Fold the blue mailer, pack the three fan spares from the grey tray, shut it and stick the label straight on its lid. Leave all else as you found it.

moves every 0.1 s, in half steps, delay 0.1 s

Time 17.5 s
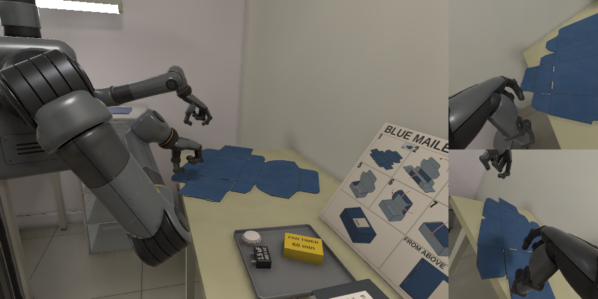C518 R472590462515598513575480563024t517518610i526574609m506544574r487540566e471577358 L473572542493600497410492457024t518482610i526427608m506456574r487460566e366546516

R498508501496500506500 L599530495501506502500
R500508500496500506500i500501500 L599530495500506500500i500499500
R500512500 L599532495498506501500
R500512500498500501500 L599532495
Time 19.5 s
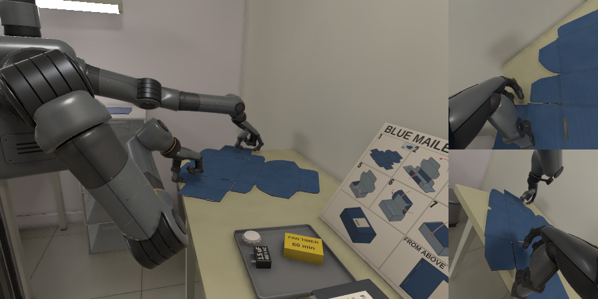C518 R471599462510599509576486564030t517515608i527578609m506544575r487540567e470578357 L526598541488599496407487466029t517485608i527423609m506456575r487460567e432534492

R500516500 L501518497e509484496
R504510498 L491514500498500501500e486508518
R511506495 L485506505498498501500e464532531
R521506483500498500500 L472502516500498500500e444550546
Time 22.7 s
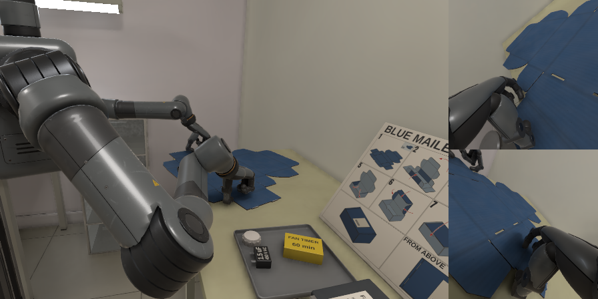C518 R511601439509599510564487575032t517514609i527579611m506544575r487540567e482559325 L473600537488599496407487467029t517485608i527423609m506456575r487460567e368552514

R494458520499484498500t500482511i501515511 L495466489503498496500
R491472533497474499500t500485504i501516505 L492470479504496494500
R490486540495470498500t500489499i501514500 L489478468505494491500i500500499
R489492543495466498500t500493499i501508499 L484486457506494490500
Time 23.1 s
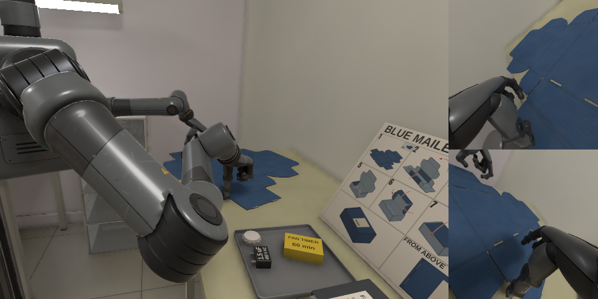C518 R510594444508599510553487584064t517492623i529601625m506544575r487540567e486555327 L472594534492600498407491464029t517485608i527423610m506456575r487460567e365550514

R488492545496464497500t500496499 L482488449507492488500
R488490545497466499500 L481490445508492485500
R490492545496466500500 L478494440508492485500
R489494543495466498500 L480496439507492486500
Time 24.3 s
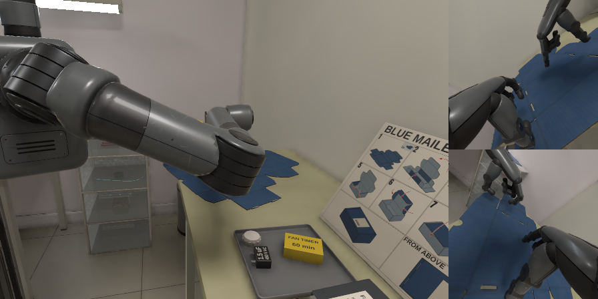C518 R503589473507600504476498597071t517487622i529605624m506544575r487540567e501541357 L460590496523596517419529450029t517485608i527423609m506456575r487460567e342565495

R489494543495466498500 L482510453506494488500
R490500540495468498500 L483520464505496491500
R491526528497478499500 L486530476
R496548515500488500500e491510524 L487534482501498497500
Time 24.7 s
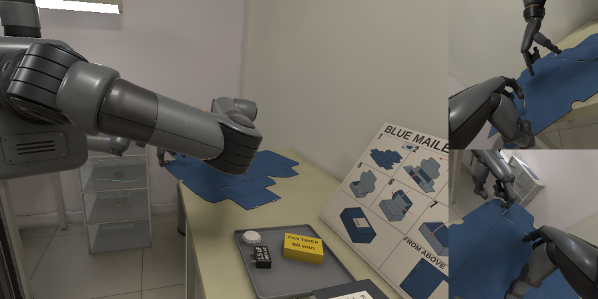C518 R501589482508600503453501588071t517487622i529605624m506544575r487540567e501538370 L456593487530593522423537448029t517485608i527423609m506456575r487460567e337569486

R500538504 L492524488
hold
R499500498
hold
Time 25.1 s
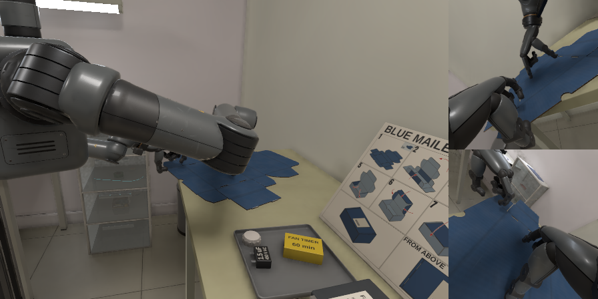C518 R500595483507600503450501587071t517487622i529605624m506544575r487540567e500539374 L455597485530593522424538447029t517485608i527423609m506456575r487460567e334569483

hold
hold
R502500499
hold
R502500499
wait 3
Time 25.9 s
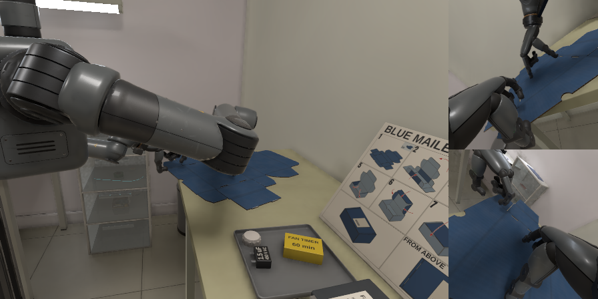C518 R500596483507600503451501587071t517487622i529605624m506544575r487540567e500539373 L455597485530593522424538447029t517485608i527423609m506456575r487460567e334569483

R500514500 L500512500
R500530500 L503524501
R500538500 L504528503
R500532500 L506530504
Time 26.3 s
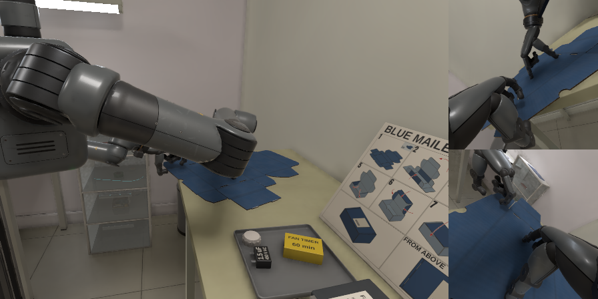C518 R500599483507600504450500587071t517487622i529605624m506544575r487540567e500541374 L455600486530593522424538447029t517485608i527423609m506456575r487460567e334570483

R499532498 L514524511
R499532498 L525514519e520508510
L521502517e518504514
L511494510
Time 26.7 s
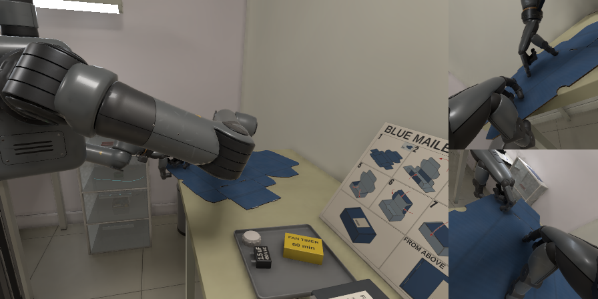C518 R500599483507600506451498587072t516486621i529606624m506544575r487540567e499542373 L458604488531592522424538447029t517485608i527423609m506456575r487460567e337571483

L508484507
Rt502502500 L508476507
Rt502502501 L508466507
L511458510
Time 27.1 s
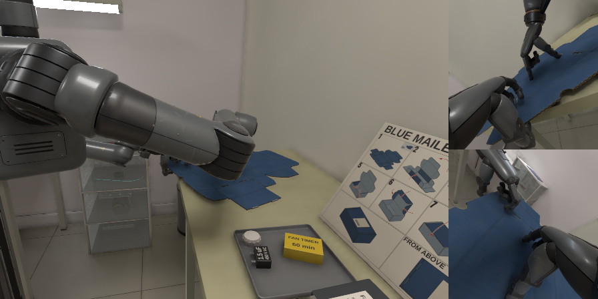C518 R500599483507600506451498587072t516486621i529606624m506544575r487540567e499542373 L459600488531593522424538447030t518485608i527423609m506456575r487460567e338571484

Ri500499500 L521454517
L531454523
L541456529t499498499e547502529
L548464535e552502531
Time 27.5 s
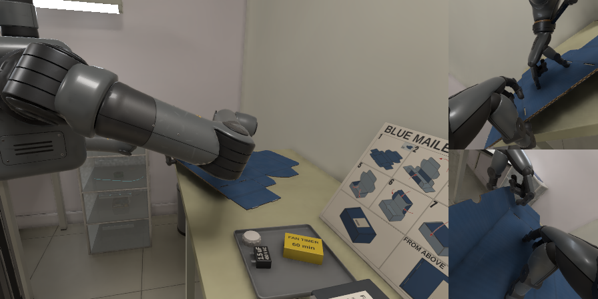C518 R500599483507600506451498587073t516486621i529606623m506544575r487540567e499542373 L464590491531592523424538447030t518486609i527423609m506456575r487460567e343572487

Rt502503501i500498501 L554476539e555502527
L557488541e555502523
L556504542497500504500t499497498e553500519
Rt503503501 L552518540496500506500e552500515
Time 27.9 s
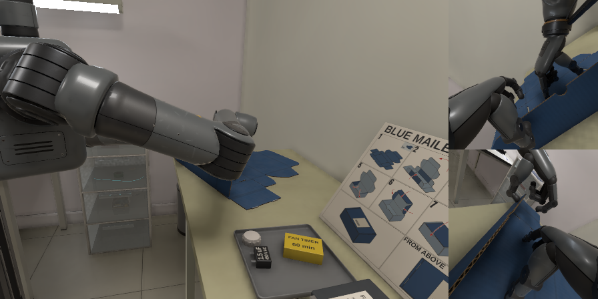C518 R500599483507600506451498587073t516486621i529606623m506544575r487540567e499542373 L474585499530593522424538447030t517486608i527423609m506456575r487460567e354572493

Rt503504501i500497500 L546530536494498510500e546500513
L539536530492500511500t500499499
L529536524494500510500
Rt503504502i500495502 L523538520494500507500
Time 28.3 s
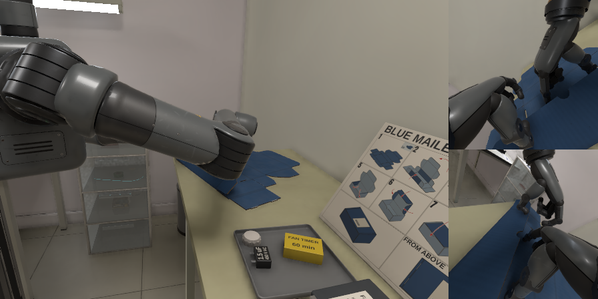C518 R501599483507600505451499587073t517487621i529608622m506544575r487540567e499542374 L482590504524595518422530445028t516484607i527423609m506456575r487460567e364572496

Ri499492503 L520536515496500506500t502500500
R499532498i499489504 L511528510499500503500
Ri499487504 L489508496503506496500
Ri499486504 L466488485506514490500t503501500
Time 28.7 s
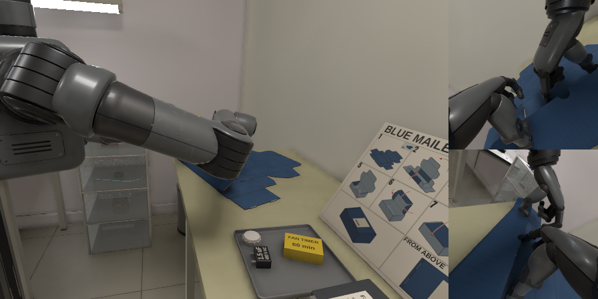C518 R500599483507600506451499587073t516486621i529607623m506544575r487540567e499542374 L482591505522596516420527446027t516483607i527423609m506456575r487460567e366571497

Rt504505502i499486503 L446478484508520485500t502502501
Ri499485503 L430482487507524483500
R500532496t503506502i498484503 L427496490508524485500t500502500
Ri498484504 L433506494507522486500
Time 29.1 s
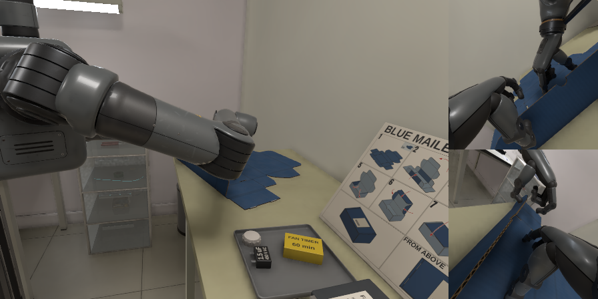C518 R500599483507600506450498587073t517485621i529606623m506544575r487540567e499542374 L470586501534592517416538461029t519485608i527423609m506456575r487460567e349567496

R501532493t503507503 L445512511506524484500t499500500
R501532493492500497500 L458514524505524482500e423454479
Rt504508503 L477512522503516488500t499500500
L494506510
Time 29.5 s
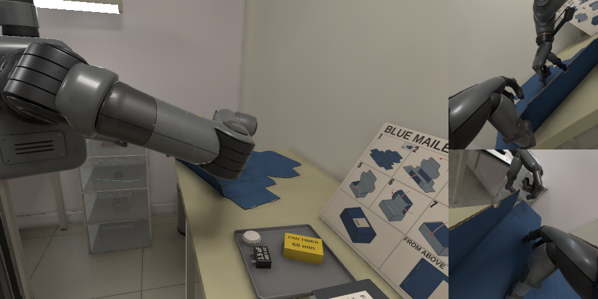C518 R500599484507600506450498587073t517485621i529605624m506544575r487540567e499542374 L459588503547587514416549477029t518485608i527423609m506456575r487460567e329558492

Rt503508503
Rt503509503
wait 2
Rt503509503 L505504502
Rt503510503 L506504504
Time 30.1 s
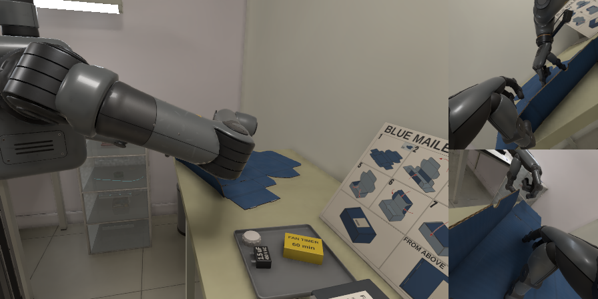C518 R500599483507600506450498587072t517486621i529605624m506544575r487540567e499542374 L459588504548587514416550478029t518485608i527423609m506456575r487460567e327556491

hold
L504504503
hold
hold
Rt503511503 L498508514501512493500
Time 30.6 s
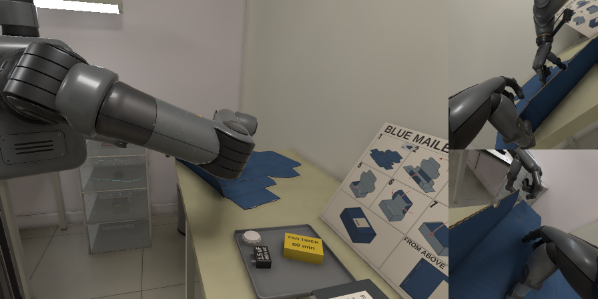C518 R500599483507600506450498587072t517486621i529605624m506544575r487540567e499542374 L460588504548587514416550478029t518485608i527423609m506456575r487460567e327557491

L494512525503526488500
L504508531503532488500
L522500532501534493500
L541494529499534498500
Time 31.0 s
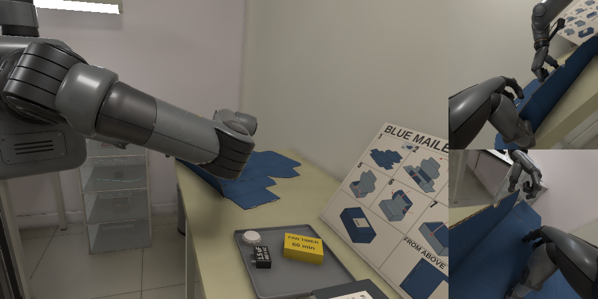C518 R500599483507600506451498587072t517486622i529605624m506544575r487540567e499542374 L459589507556583507418556492029t518485608i527423609m506456575r487460567e326552494

Rt503511503 L551494524498534501500
L554496516498532501500t499500500
L553498508500532500500
L549500497500534500500
